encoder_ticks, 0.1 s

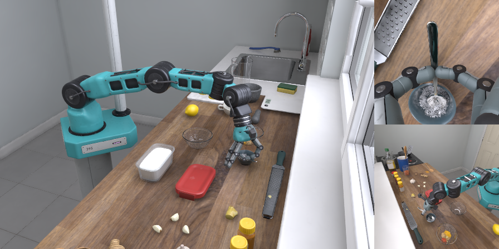R joints -46 68 33 29 56 118, 604 466 49, 42 4 -91, -13 -99 -11, 0, tips 0 -9 108, 19 83 111, 0 5 109, -19 81 112. Camera 1345 -89 674, -81 35 -47, 40 92 -1
1522,2825,2419,2378,2687,3388,0,0,-9,108,19,83,111,0,5,109,-19,81,112

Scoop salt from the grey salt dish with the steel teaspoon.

1540,2854,2345,2369,2775,3440,0,0,-8,107,19,83,112,0,0,106,-19,81,113
